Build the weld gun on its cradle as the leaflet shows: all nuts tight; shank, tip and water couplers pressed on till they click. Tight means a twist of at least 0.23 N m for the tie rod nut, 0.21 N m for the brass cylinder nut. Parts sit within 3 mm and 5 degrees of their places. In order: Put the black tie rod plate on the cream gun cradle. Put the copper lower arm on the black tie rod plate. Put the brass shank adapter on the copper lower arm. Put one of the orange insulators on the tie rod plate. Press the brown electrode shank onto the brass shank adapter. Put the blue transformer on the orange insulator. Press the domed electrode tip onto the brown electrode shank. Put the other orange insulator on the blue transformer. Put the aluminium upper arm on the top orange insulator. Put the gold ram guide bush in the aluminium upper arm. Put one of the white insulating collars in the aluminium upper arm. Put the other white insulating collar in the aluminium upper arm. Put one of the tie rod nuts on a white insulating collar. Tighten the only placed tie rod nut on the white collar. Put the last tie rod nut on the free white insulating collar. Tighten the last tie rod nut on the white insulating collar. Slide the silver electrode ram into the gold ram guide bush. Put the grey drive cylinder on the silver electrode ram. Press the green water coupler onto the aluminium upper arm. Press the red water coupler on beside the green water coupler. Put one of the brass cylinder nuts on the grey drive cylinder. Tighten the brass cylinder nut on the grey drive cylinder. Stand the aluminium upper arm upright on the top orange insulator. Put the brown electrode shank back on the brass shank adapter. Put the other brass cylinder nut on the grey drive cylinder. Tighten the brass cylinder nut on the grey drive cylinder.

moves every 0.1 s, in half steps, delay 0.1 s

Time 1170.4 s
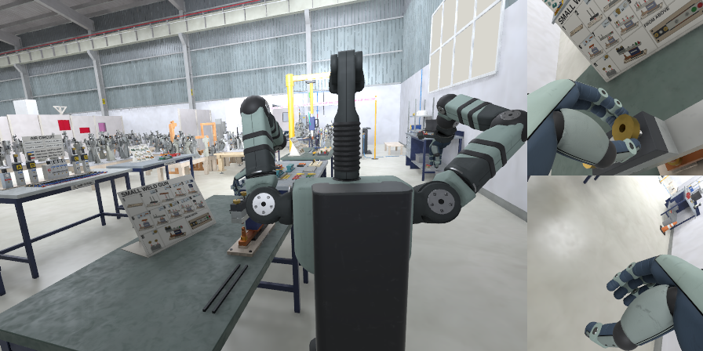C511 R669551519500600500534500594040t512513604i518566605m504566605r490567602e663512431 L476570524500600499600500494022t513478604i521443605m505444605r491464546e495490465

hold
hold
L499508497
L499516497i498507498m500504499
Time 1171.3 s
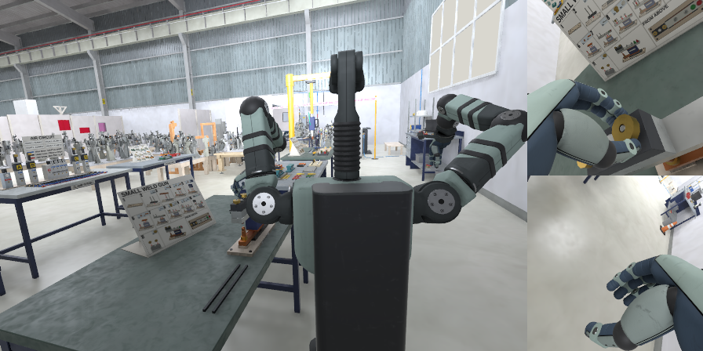C511 R669551519500600500534500594040t512513604i518566605m504566605r490567602e663512431 L476572524500600499600500494022t513478604i520443605m505444605r491464546e494490466

L497502496500586500500t501486496i499508498m500505499
L497502496501586498500t501485496
L497502496501566498500e426502460
L501502498500558500500t500486496i499509498e383534482
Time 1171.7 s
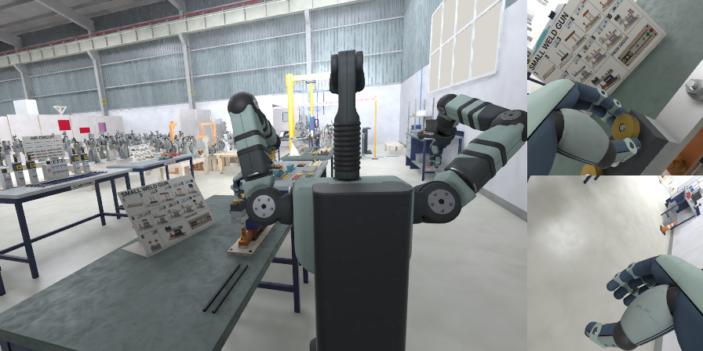C511 R669550519500600500534500594040t512513604i518566605m504566605r490567602e663512431 L476572524500600499587500450021t514477604i520443605m505445605r491464546e485487456

L501502498500558500500t499487496
L501502498501564498500
L499502497500570500500
L501502498500576500500
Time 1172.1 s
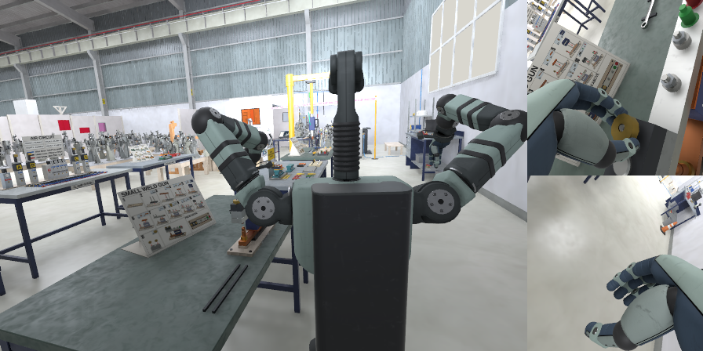C511 R668550519500600500534500594040t512513604i518566605m504566605r490567602e663512431 L476572524500600500557500418021t512477604i520442605m505444606r491464546e456500453

L504500497500590500500
L504500497500604500500e419646492
L501500498500608500500t503487497m500507497e452622502
L502500496500608500500
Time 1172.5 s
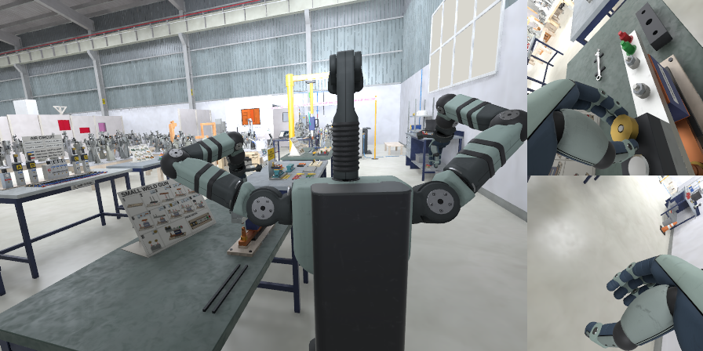C511 R668550519500600500534500594040t512513604i518566605m504566605r490567602e663512431 L476572524500600499494499400022t511477604i520443605m505443606r491464546e433529451

L502500496500608500500e496528512
L502500496502608501500
L502500496502608501500
L500500496500606500500
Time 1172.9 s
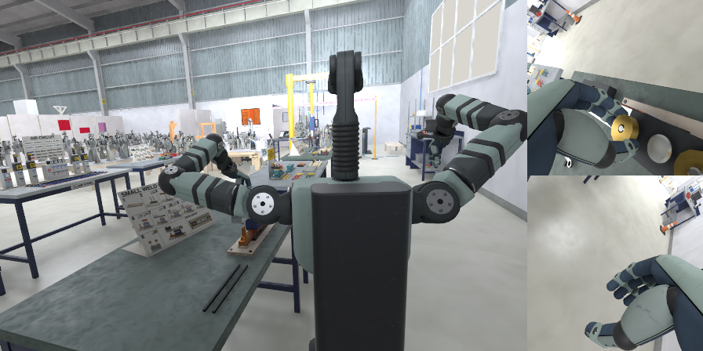C511 R668550519500600500534500594040t512513604i518566605m504566605r490567602e663512431 L475573525500600499423500436022t512477604i520443605m505444605r491464546e431538453

L500500496499606502500e576398566
L500500496499602502500
L498498495500590500500
L499498497500578500500
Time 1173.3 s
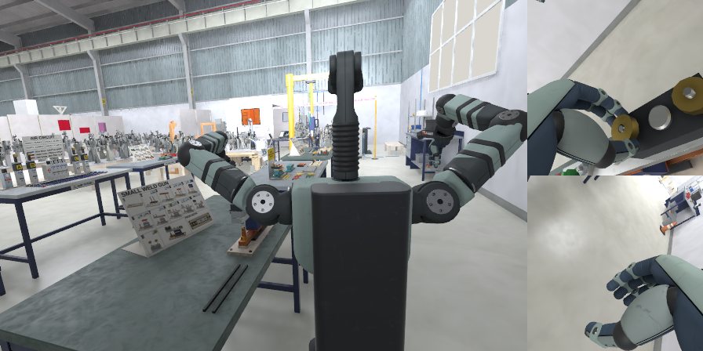C511 R668550519500600500534500594040t512513604i518566605m504566605r490567602e663512431 L476573525500600499400500509022t512477604i520443605m505444605r491464546e447518467

L497498496502576501500
L497496494501582503500
L497496494501586503500
L496498495499592502500
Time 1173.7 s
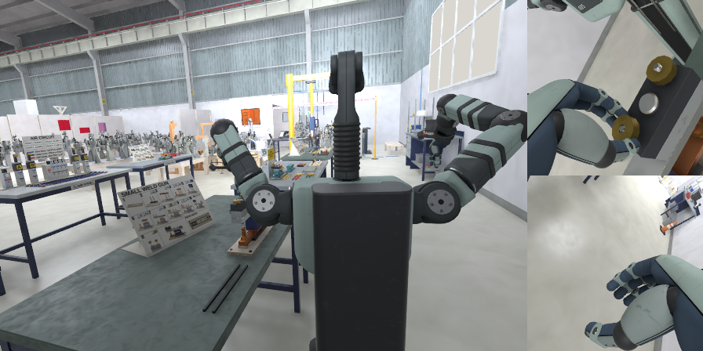C511 R669550519500600500534500594040t512513604i518566605m504566605r490567602e663512431 L476573525501600500424501565022t512478605i520443605m505444605r491464546e471505476

L496496495501598503500
L496496495502598501500
L495496497502596501500
L495496497500580500500
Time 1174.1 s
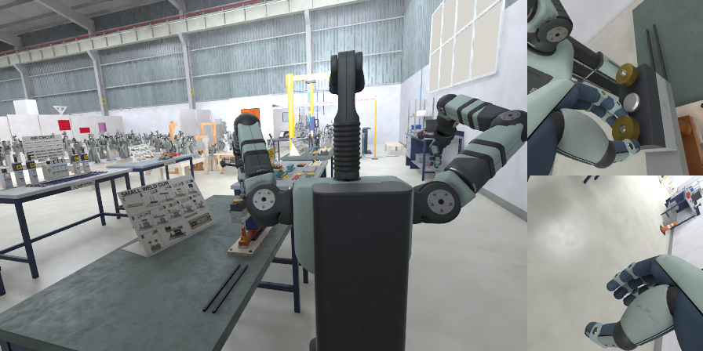C511 R669551519500600500534500594040t512513604i518566605m504566605r490567602e663512431 L476573525500600499485501599022t512478605i520443605m505444605r491464546e489502480

L496494495500542500500
L495496497
hold
hold
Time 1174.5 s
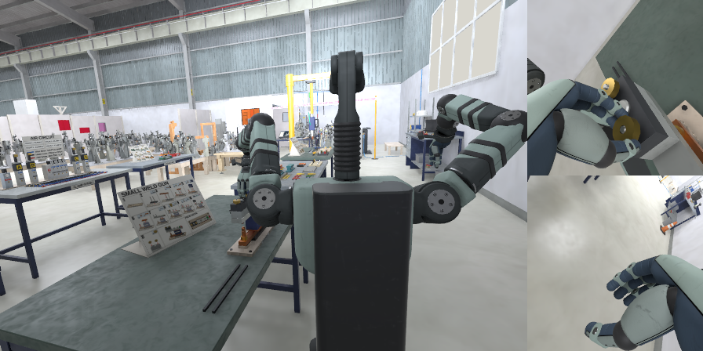C511 R669551519500600500534500594040t512513604i518566605m504566605r490567602e663512431 L477573525500600498523502597022t512478605i520444605m505445605r491464546e498502482

Lt502491498i499504499m500503499
Lt500498500i500501500m500501500
L494496499502496501500t500501500i500499500m500499500e485504503
L496498500502488501500e470504505
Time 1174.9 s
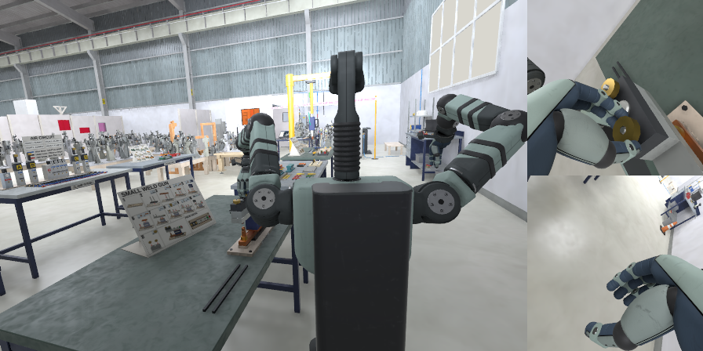C511 R669551519500600500534500594040t512513604i518566605m504566605r490567602e663512431 L476572525500600498523502597024t512480605i520443605m505444605r491464546e498502482

L496500500503452499500i500498500m500499500e420510499
L496502498503414499500t501500500m500499500
L494500499503396499500t501503500i500496500m500496500
L496500498501394498500t501506499i500494500m500493499r500501504
